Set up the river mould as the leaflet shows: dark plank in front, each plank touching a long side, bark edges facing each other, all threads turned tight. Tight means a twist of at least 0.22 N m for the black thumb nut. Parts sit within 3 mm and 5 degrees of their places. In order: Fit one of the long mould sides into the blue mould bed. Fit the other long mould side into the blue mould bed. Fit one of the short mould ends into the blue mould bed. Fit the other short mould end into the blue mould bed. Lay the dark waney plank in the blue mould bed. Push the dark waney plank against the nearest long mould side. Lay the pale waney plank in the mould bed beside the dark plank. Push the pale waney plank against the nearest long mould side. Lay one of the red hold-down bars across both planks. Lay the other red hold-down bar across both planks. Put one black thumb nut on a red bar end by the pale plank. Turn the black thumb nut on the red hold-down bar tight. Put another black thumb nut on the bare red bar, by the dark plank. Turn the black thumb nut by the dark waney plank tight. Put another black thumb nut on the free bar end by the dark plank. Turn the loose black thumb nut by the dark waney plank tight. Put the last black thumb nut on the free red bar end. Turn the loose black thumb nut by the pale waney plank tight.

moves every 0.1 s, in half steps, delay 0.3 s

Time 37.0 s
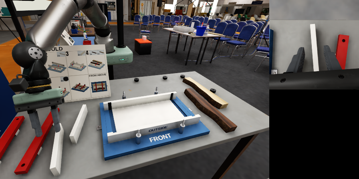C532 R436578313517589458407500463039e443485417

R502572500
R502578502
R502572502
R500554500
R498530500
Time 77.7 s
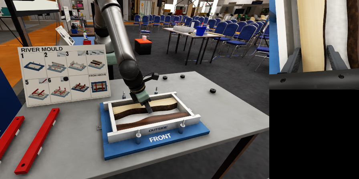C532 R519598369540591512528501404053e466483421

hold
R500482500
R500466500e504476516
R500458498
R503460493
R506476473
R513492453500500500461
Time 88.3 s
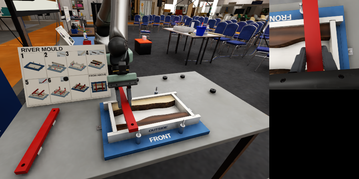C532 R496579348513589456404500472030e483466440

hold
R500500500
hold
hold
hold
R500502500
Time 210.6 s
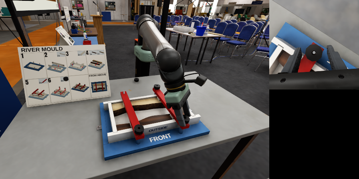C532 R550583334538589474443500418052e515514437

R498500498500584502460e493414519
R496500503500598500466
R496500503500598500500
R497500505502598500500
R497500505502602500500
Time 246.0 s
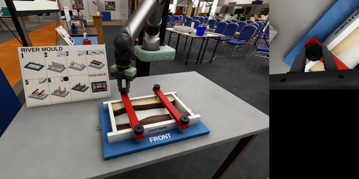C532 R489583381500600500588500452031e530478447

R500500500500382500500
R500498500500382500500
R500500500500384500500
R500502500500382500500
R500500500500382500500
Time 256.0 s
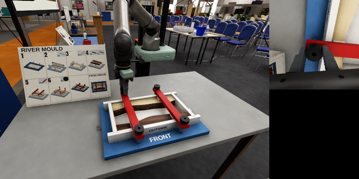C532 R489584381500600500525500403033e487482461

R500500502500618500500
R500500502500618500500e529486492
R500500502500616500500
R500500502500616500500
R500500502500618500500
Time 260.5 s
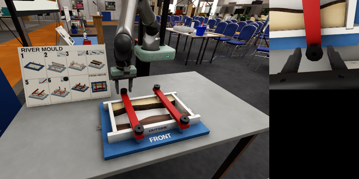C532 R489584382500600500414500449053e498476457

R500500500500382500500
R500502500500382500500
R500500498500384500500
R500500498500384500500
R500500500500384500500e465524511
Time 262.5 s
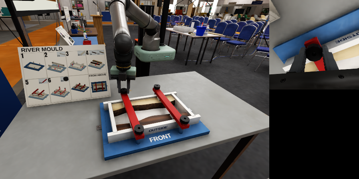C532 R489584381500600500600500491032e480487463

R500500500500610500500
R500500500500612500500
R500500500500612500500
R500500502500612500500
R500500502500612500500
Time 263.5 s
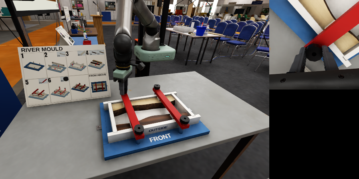C532 R489584381500600499447500415032e495478458

R500500502502612500500
R500500502500612500500
R500500502500612500500
R500500502502612500500
R500500502502612500500
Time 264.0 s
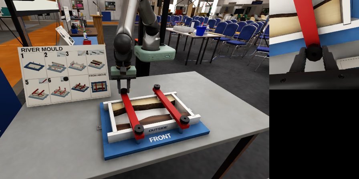C532 R489584382500600499400500505032e504475455

R500500502500610500500
R500500502500612500500e527500492
R500500502500612500500
R500500500500612500500
R500500500500612500500
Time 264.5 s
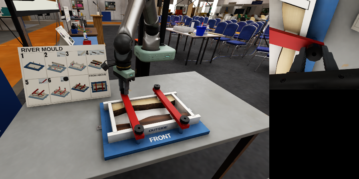C532 R489584381500600500456500590031e513475452

R500500500500612500500
R500500500500610500500
R500500500502612500500
R500500500502612500500
R500500500500610500500
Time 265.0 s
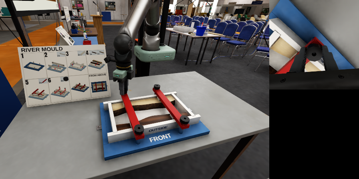C532 R489584381500600500558500582031e522476449

R500500500500610500500
R500500500500610500500
R500500500500606500500
R498502502500600500500e537518488
R498502502502582500500e563544478
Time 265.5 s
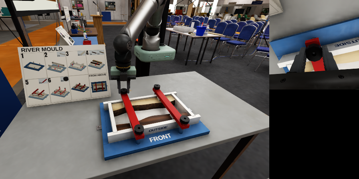C532 R489584381500600500599500489031e531480446

R499504504502558500500e590578468
R498500500500534502500e577576474
R500500500500516502500
hold
hold
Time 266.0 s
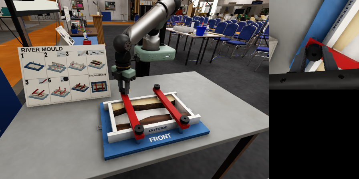C532 R489584381501600500574499433031e548492441

R498498500500504500521
hold
hold
hold
hold
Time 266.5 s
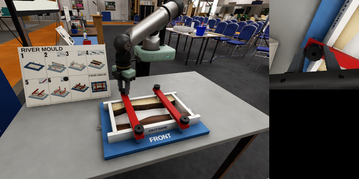C532 R488584381500600499573500431052e549493441

hold
R500482502e508500501
R504464501e515492506
R517460507497494505500
R531464516491488507500
R556464524476478516500
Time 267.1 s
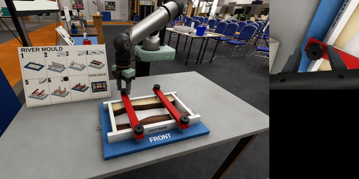C532 R488581382500600500572500431052e551493441

R573464529461472522500
R585466538459470524500
R588470543469468523500e568414601
R588474547489468518500e560442588
R591476551506468515500
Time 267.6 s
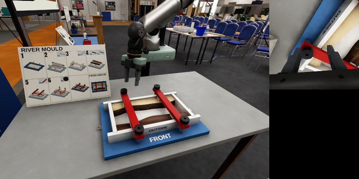C532 R502571387489597476584496445052e570472459

R591478551514468512500
R591478551514468512500
R591478551514468510500
R593478551514466510500
R592476549510464511500
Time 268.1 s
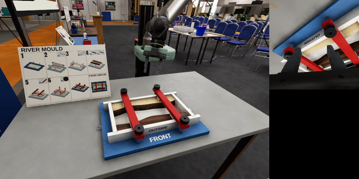C532 R527564401484594468596507474052e586460481

R590476549505464509500
R590476545499466508500
R583478540493468507500
R566484532492476503500
R544490522494482501500
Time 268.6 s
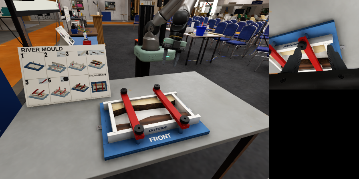C532 R552558415485594470598518508052e594454505

R524494509
R509498503500498500500
hold
hold
hold
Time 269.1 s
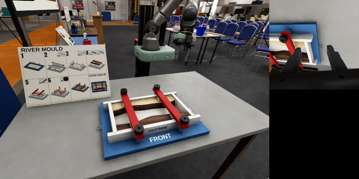C532 R566554421488592463595522523052e593451516

hold
hold
hold
hold
hold
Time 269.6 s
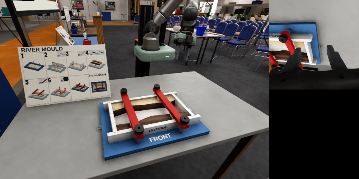C532 R566554421488592463595522523052e593451516

hold
hold
hold
hold
hold
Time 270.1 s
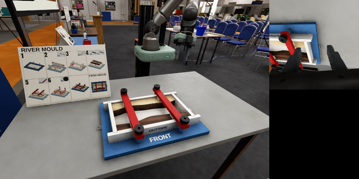C532 R566554421488592463595522523052e593451516

done
